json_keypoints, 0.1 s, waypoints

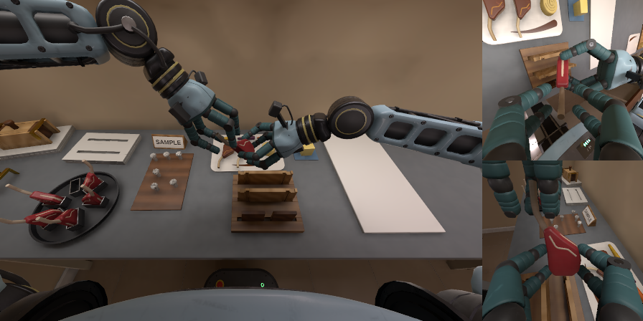R 409 -19 219, 15 81 -57, 99 -16 3, 41, tips 19 -29 131, 19 29 131, -19 29 131, -19 -23 131. L 386 36 278, -11 -56 -82, -14 -81 57, 31, tips 19 24 131, 19 -23 131, -19 -24 131, -19 23 131. Base. Head 0 52. Camera 129 0 529, 62 0 -79, 0 -100 0
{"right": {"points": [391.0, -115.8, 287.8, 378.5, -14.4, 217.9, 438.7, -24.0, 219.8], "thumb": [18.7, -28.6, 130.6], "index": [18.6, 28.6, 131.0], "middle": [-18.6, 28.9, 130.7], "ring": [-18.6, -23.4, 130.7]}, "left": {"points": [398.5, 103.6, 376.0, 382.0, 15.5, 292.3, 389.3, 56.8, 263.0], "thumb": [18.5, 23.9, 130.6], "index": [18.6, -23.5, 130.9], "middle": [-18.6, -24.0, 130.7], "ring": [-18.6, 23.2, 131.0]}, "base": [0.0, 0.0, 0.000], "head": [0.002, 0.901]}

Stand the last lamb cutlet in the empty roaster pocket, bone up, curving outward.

{"right": {"points": [392.0, -115.8, 288.1, 385.7, -15.6, 218.3, 432.0, -22.9, 219.5], "thumb": [18.7, -21.7, 129.5], "index": [18.6, 16.1, 128.2], "middle": [-18.6, 16.7, 128.1], "ring": [-18.6, -12.4, 127.7]}, "left": {"points": [394.7, 87.4, 351.2, 379.6, 1.5, 265.6, 385.4, 38.3, 239.7], "thumb": [18.5, 21.0, 130.6], "index": [18.6, -19.8, 130.9], "middle": [-18.6, -21.0, 130.7], "ring": [-18.6, 19.4, 131.0]}, "base": [0.1, 0.3, 0.000], "head": [0.005, 0.902]}
